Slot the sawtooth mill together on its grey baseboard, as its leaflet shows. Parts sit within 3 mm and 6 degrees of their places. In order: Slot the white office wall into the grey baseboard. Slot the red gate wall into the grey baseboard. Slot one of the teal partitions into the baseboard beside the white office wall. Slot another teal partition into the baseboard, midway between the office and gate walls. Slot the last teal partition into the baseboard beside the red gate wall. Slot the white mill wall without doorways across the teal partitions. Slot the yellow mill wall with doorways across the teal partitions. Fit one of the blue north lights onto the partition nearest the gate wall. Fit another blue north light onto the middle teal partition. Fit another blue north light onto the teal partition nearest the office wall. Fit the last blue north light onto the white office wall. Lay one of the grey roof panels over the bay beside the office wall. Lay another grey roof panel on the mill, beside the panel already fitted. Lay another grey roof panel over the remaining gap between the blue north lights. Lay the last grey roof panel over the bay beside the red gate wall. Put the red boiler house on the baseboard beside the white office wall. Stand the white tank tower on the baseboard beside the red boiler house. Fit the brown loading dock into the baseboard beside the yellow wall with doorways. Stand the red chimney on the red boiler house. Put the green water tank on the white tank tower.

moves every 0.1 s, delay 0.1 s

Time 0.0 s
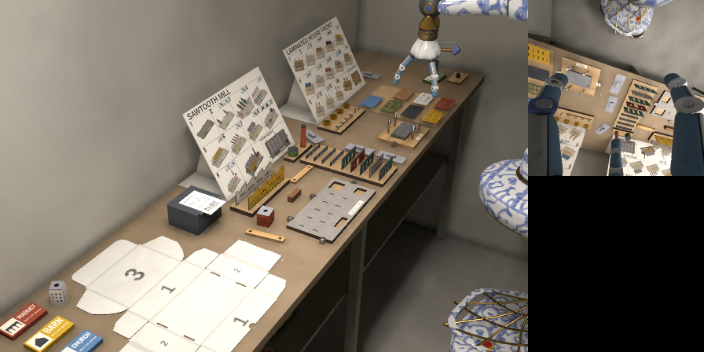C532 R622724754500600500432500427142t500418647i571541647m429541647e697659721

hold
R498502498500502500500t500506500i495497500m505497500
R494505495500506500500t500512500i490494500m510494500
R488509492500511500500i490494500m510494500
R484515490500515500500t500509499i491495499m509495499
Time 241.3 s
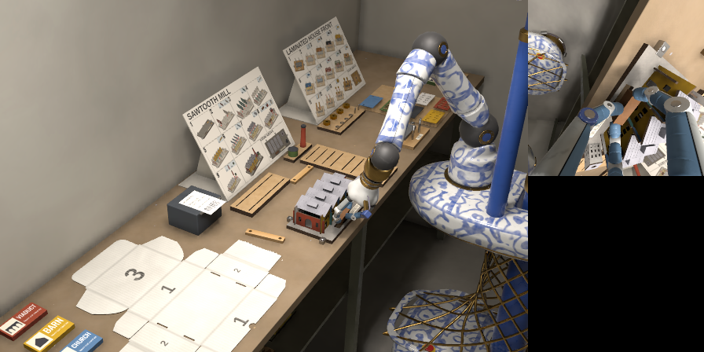C532 R558785657470593523420463546036t500504643i533516646m467517646e610672693

hold
hold
Rt500504497
R500499500
Ri481496495
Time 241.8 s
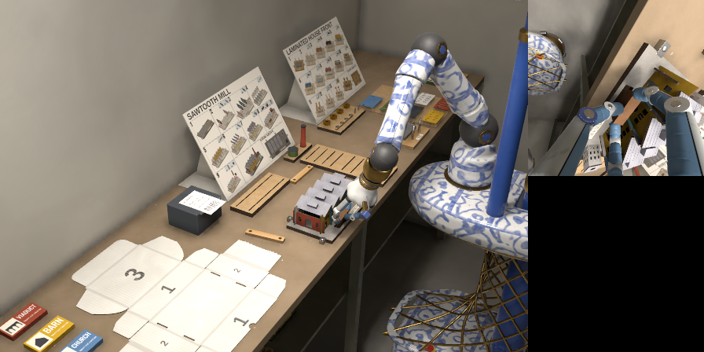C532 R558785657470593523420463546036t500504643i533516646m467517646e610672693

hold
hold
R500503499500502501500
R500506499501504501500
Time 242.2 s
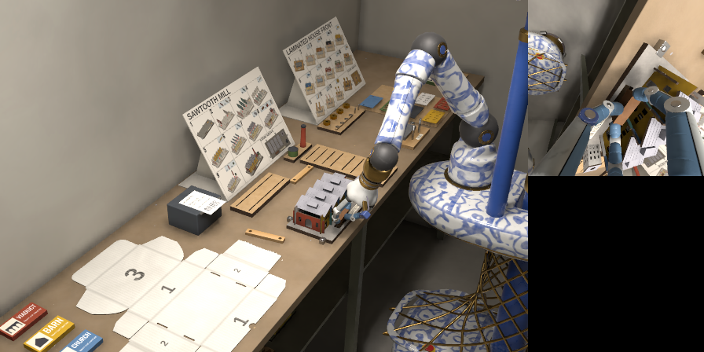C532 R558785657470593523420462546036t500504643i533516646m467517646e610672693

R499505499t500504498
R500503500500501500500
R501503500
R501503500
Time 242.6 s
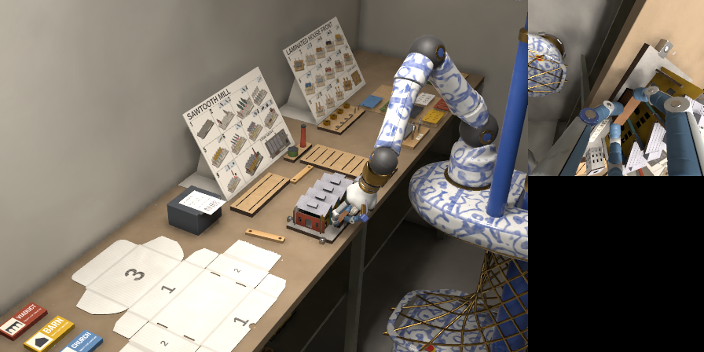C532 R557787657470592525422462549036t500504643i533516646m467517646e609674691

R500502498
R500500497499500499500
R500500498496500496500
R499500501492500493500
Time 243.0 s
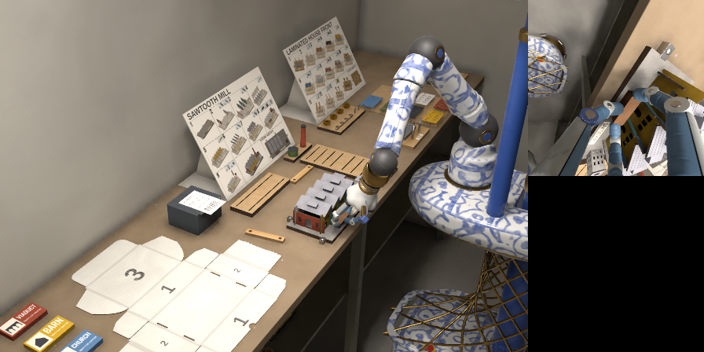C532 R558788656473593523421465550037t500504643i533517646m466517646e608674692

R497501502490500492500
R497502502491500493500i482495495m519496495
R498503502495500496500
R500504501498500498500t500502498
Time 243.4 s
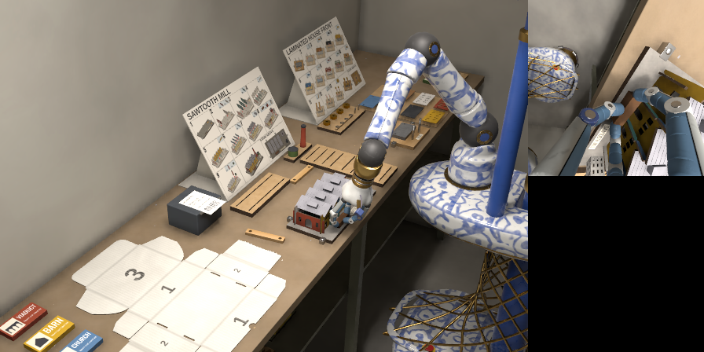C532 R557788657481597512418477553037t500505643i533517646m466518646e607674698

R500504500
R500503500m520495494
Ri482496495
Rm519495495
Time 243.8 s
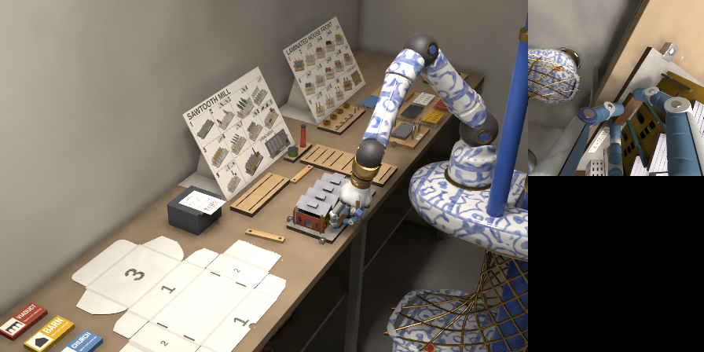C532 R557789657482598512418478553037t500504642i533517646m466518646e606675699

Rt500502499
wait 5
Ri491498498m510498498
R500500500t500500499i499500500m501500500
Rt500499500i501500500m499500500
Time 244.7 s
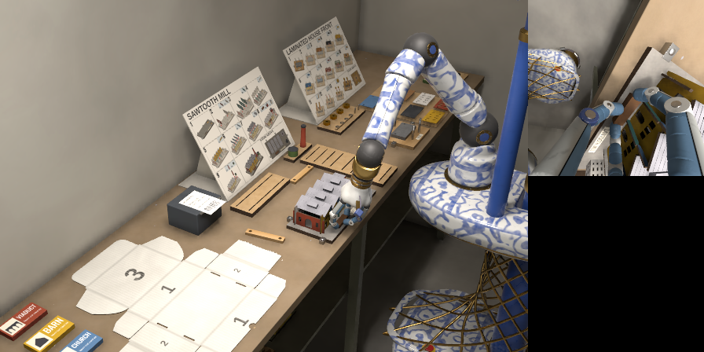C532 R557789657482598512418478553037t500504643i533517646m466518646e606675699

Rt500498500i501501500m499501500
Rt500497500i502501500m499501500
Rt500496501i502502500m498502500
Rt500485502i508506500m493506500
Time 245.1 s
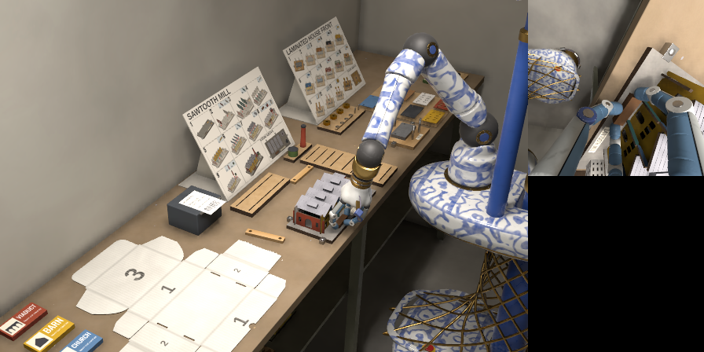C532 R557789657482598512418479553039t500502643i535518646m464519646e606675699

Rt500473504i513509500m486510500
R500500501t500463503i515510500m484510500
Rt500469502i514509500m486509500
Rt500477501i508505500m493505500
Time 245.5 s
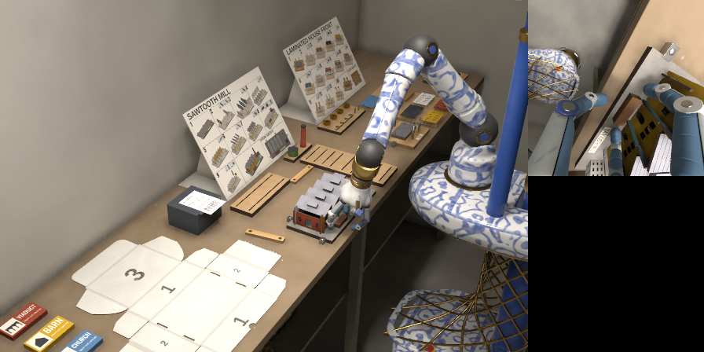C532 R557790657482598512418479554078t500471647i548527646m450528646e606675699

Rt500489499i503502500m498501500
R503496498500499500500t500512499i492496500m507496500
R508489495t500513499i489494500m511494500
R509478497500496499500t500512500i489494500m511494500
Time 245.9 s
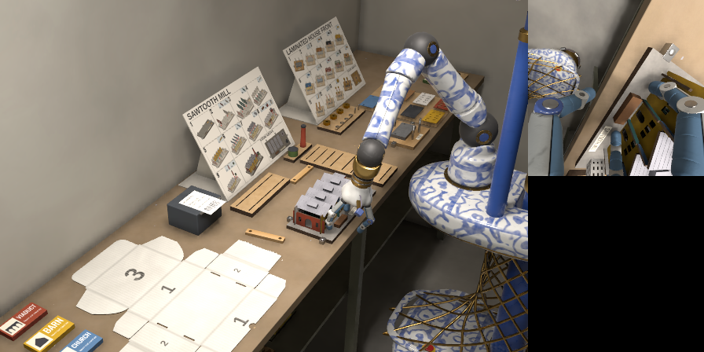C532 R558788656482598512418479553086t500463647i550529646m449529646e606674699

R504466503501490498500t500505500i489494500m511494500
R499460515502485496500t500505500i489494500m510494500e518487521
R494460528502483495500i490494500m510494500e520487527
R491468541502482495500i490494500m510494500e520489528
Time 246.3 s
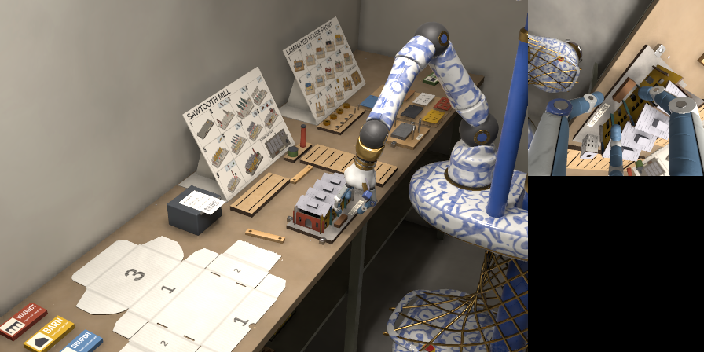C532 R559774660484598510410481539060t500472647i537521646m462522647e613669704

R489479549502481495500i490494500m510494500e517492527
R487488554502480496500i490494500m510494500e512496527
R486494555501481496500t500503499i498499499m502499499
R486497554501481496500t500510497i490494496m510494496
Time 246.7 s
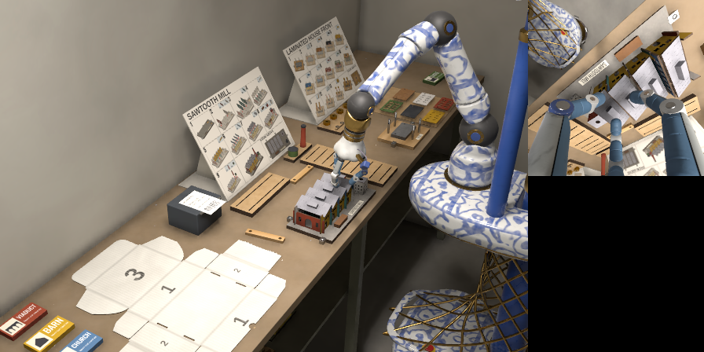C532 R554765681487599508402486511042t500474646i526515646m473516647e621665716

R486498554502481496500t500499500i497499500m503498500
R486498555502481496500t500497501i498499501
R485498554501481496500t500495502i503502502m498501502
R485498555501480497500t500506498i494496497m506496497
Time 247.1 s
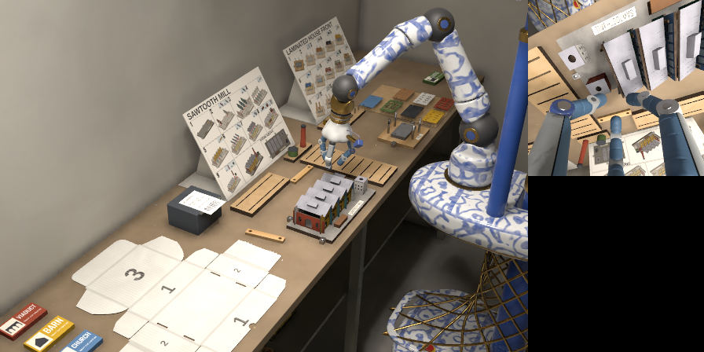C532 R548765704491599506402492483036t500475646i522513646m477513646e622667727

R486498555501480497500t500499500i500500501m501499500e497514532
R487498555501481497500i500500501e496517533
R486498555500481497500
R485498554500480497500m499501501
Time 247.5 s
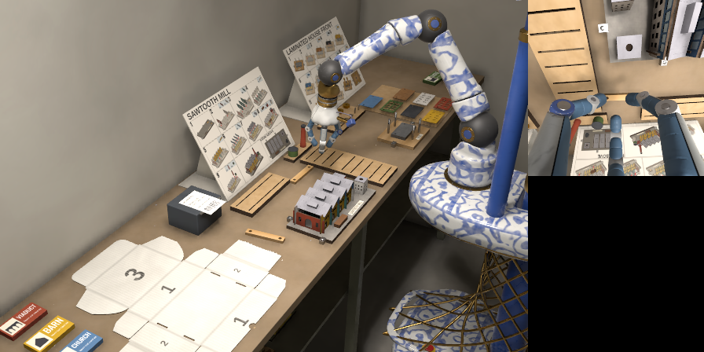C532 R542764728494600504410496456034t500475646i522512646m478512646e621673741

R485498553500480497500
R486499554500481498500
R486498554500481498500
R486498552500481498500
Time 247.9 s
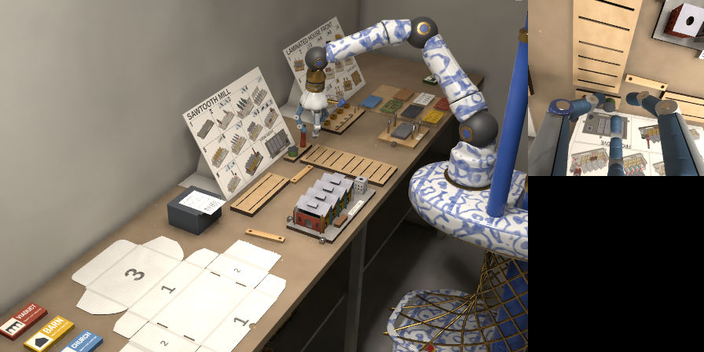C532 R536763751497600501427499432036t500474646i522513647m478513646e618682753

R487500547500483498500
R489501539500486499500
R492502527500490500500
R495502516501494500500
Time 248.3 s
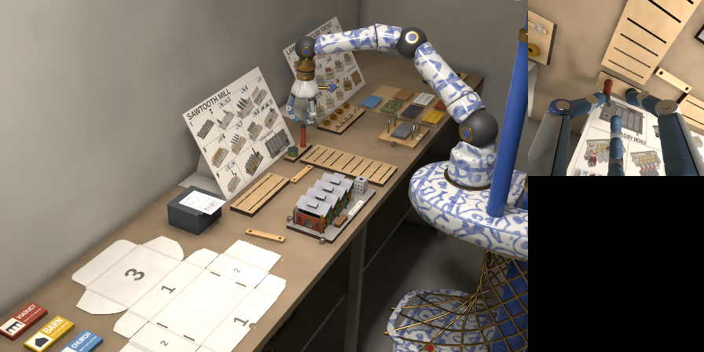C532 R531763770500600499444499417036t500474646i522513647m478513646e612693760

R498501506501497500500
hold
hold
R500500500
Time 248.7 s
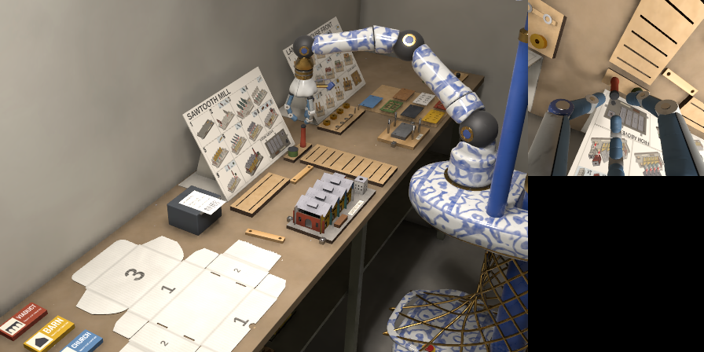C532 R530764773500600500448500415036t500474646i522513647m478513646e610695760

hold
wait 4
R501507501t500504500i496497500m504498500
R502514502499500500500
R502521503t500504500i495497500m504498500e499510509
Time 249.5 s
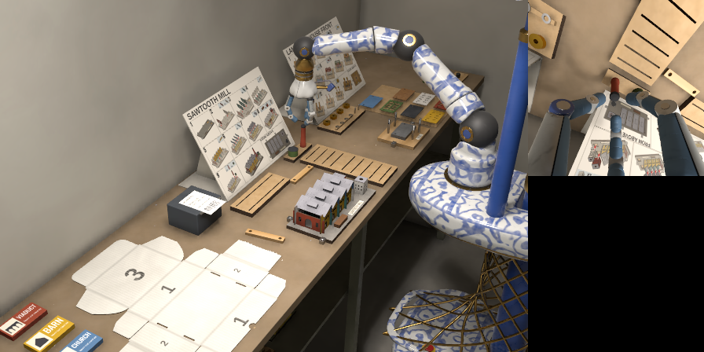C532 R530766773500600500448500415033t500476646i521512647m479512647e610695761

R501525501t500504500i495498500m504497500
R500526500t500504500i495498500m504497500
R500521500t500504500i495497500m504497500
R500514500t500504500i495497500m505498500
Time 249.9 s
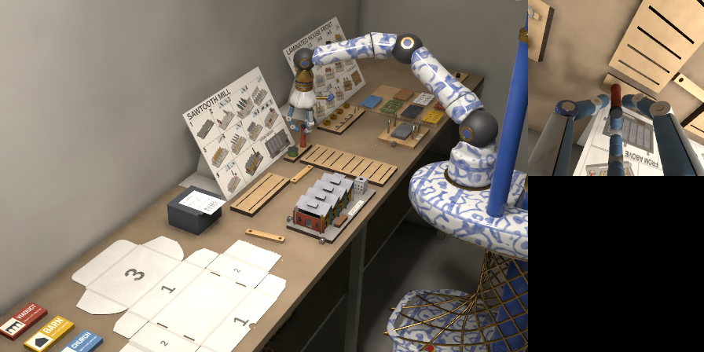C532 R531776774500600499448499415021t500481646i515509647m483509647e610699764

R500507500t500504500i495497500m505498500
Rt500504501i495497500m505498500
Rt500501499i497498498m503498498
Rt500506497i490494494m508495495
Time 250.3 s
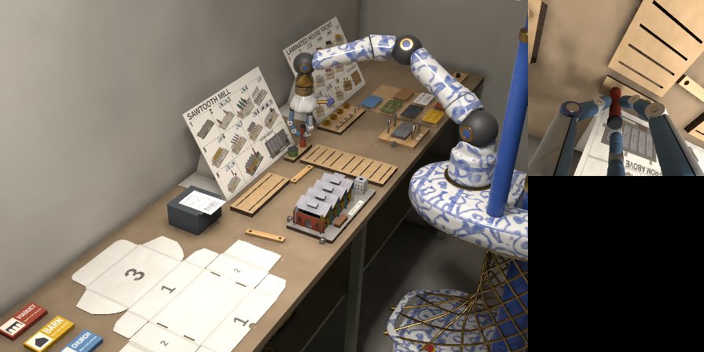C532 R531779774500600499448499415014t500484647i512507648m487508647e610700764

Rt500511494i485491490m514491491
Rt500513493i483491489m516491490
Rt500512494i484491490
hold
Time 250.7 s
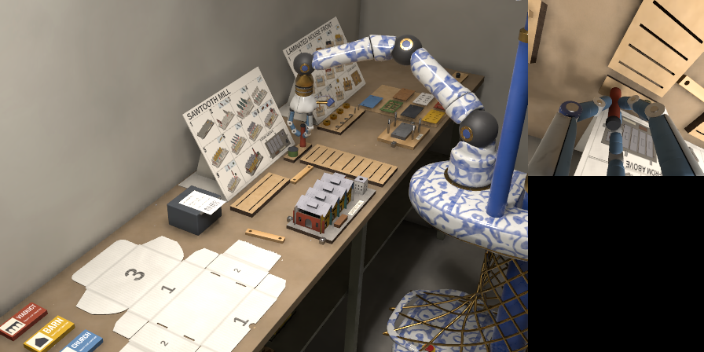C532 R531779774500600499448499415012t500485646i510506646m488507646e610700764

hold
R500493500i485491491
R501486499
R504483490
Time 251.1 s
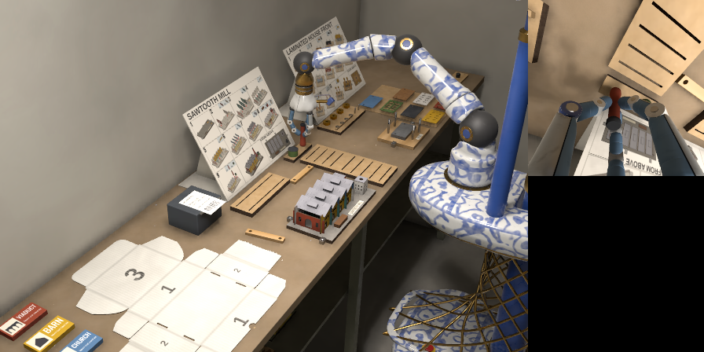C532 R531777774500600499448499415012t500485646i510506646m488507646e610700764

R507485480
R512487466500500499500
R516489455e513477490
R518490450e513477489
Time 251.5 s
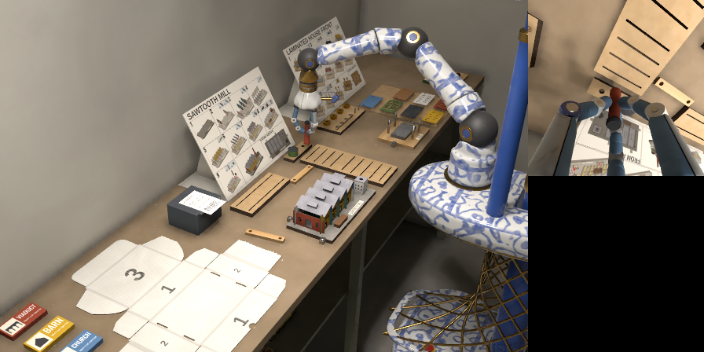C532 R534771763500600500447500415012t500485646i510506646m488507646e613693761

R519492449e512478486
R519494448e509479484
R519494447e508481483
R519494448e506482483
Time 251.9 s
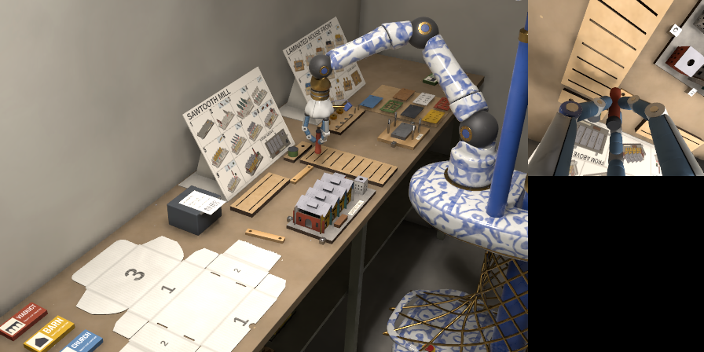C532 R542768741500600500448500415012t500485646i510506646m488507646e619683755

R518494448499500499500e504484482
R518495449e503486482
R517496453m514490491
R514498461
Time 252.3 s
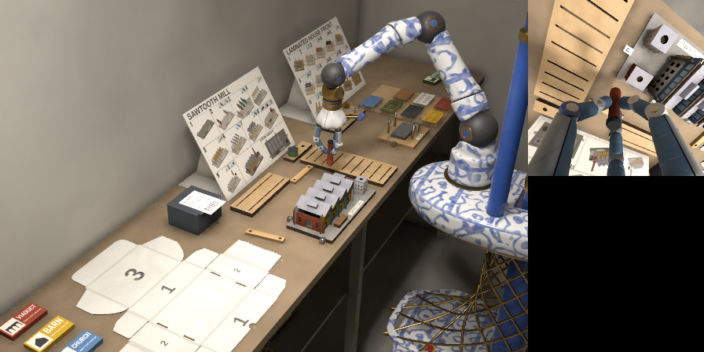C532 R550765719501600500448500415012t500485646i510506646m488507646e621676747

R510500471
R506504483
R502507494
R500506499
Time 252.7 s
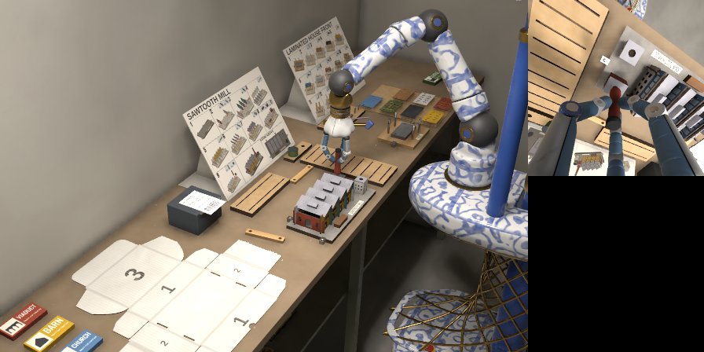C532 R554766708501600499448500415012t500485646i510506646m487507646e621673742

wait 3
R500500500
hold
hold
R500500501502500501500
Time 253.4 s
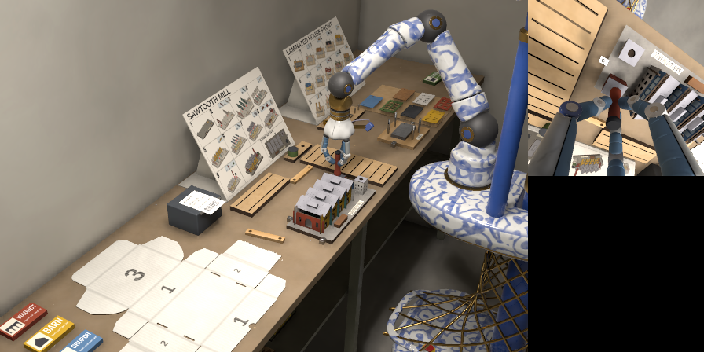C532 R554767708501600499448500415012t500485646i510506646m487507646e621673742

R501501501503500502500
R501502500
R500503500
R500504501
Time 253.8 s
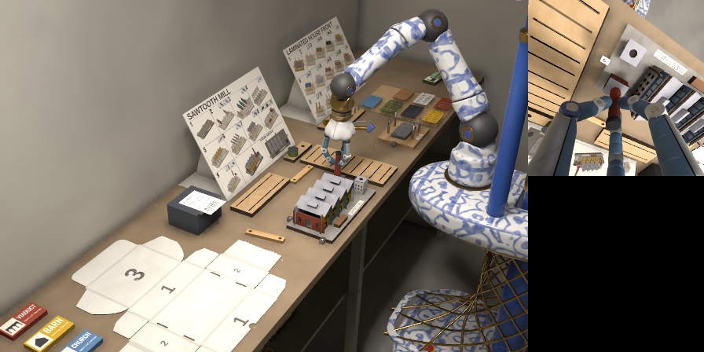C532 R554768708499600502448501415012t500485646i510506646m487507646e621672741

R500504500
R500503500
R500503500
R500503500
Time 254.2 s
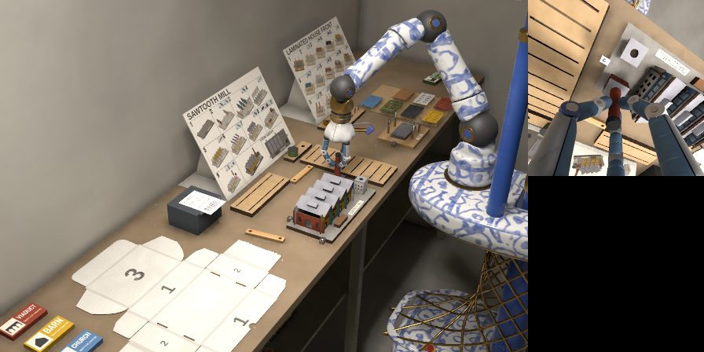C532 R554770708499600502448501415012t500485646i510506646m487507646e620673741

R500502500
R500501500
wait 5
Rt500506497i493495496m508495496
R500500500t500500501i499500500m501500500
Rt500499500i501501500m499500500
R500500500t500499500i501501500m499501500
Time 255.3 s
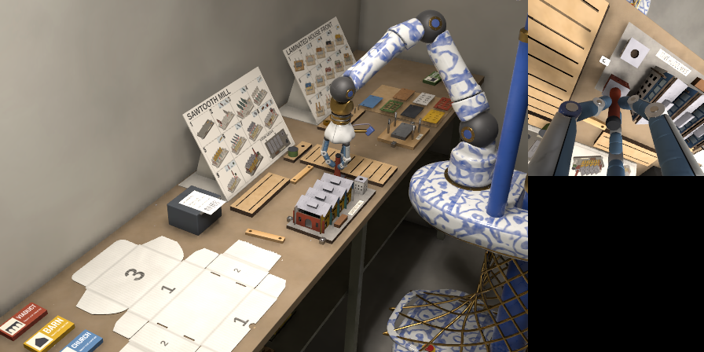C532 R554770708499600502448501415014t500483647i511506647m487507646e620673741

Rt500498499i502501499m498501499
Rt500497500i502501500m498501500
Rt500491500i510506500m492504500
Rt500493500i509505500m493504500
Rt500496500i507504500m495503500
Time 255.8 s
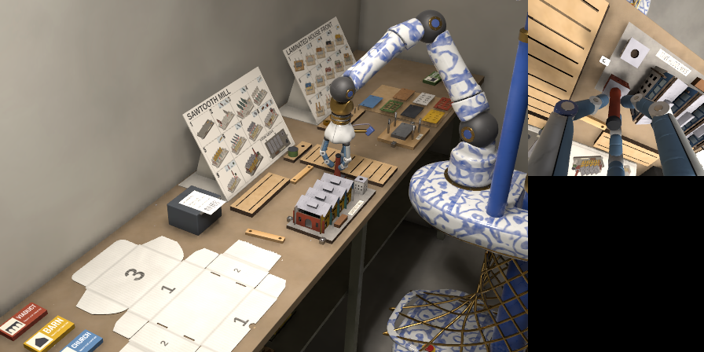C532 R554770708499600502448501415026t500477646i516510646m482510646e620673741

hold
R500498500t500497500i504502500m497502500
R500491500t500492500i508505500m492505500
R500483500t500490500i509505500m491505500
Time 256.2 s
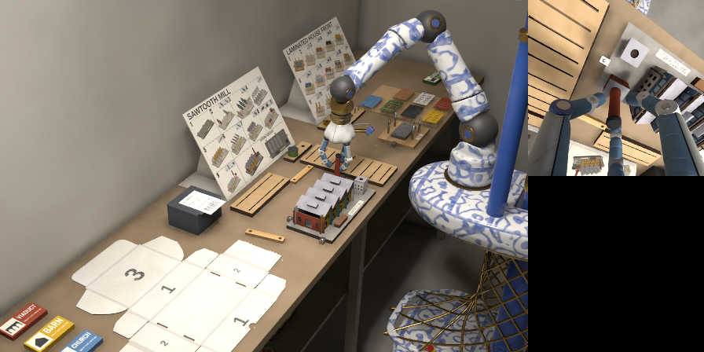C532 R554770708499600502448501415036t500474646i522513646m478512646e620673741

R501479500
R500478501
R499477501
R497478504500499499500e504499501
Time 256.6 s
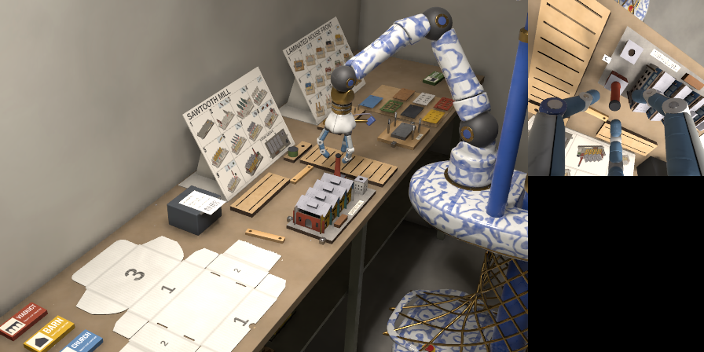C532 R554761709499600502448501415054t500465646i530517646m470517646e624670740

R490485516500497499500e498505509
R481495529500495500500e492511515
R476504537500495500500e487517519
R474511540500495500500
